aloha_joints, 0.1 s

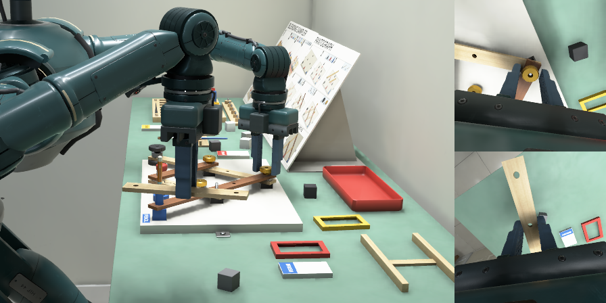R joints 107 91 -82 120 -77 113 -133, 307 -412 139, -1 -1 -100, 25 97 -1, 24. L joints 98 17 -96 84 98 -87 -63, 487 33 41, 0 0 -100, 77 -64 0, 32. Torso joints 244. Base. Camera 260 -1401 442, 10 96 -25, 100 -10 2
[1.704, 0.299, -1.671, 1.468, 1.706, -1.520, -1.099, 0.29, 1.876, 1.584, -1.430, 2.096, -1.342, 1.966, -2.330, 0.22, 0.244, 0.000, 0.000, 0.000]

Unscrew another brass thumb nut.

[1.703, 0.297, -1.667, 1.465, 1.706, -1.526, -1.607, 0.29, 1.877, 1.584, -1.428, 2.095, -1.341, 1.968, -2.329, 0.17, 0.243, 0.000, 0.000, 0.000]
